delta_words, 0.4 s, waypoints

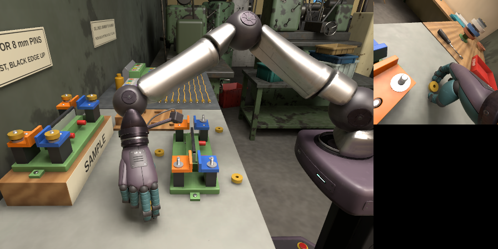R -81 392 386, 0 100 0, 27 0 -96, 36, tips 15 21 124, 23 72 125, 6 72 126, -10 40 66, -21 39 59. Base. Camera 408, 0 44 90, 100 -1 0

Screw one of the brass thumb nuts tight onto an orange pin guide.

R right 0 tipaway 0 close 9t500504500i500496500m500493499r500500499l500500500 B500500500
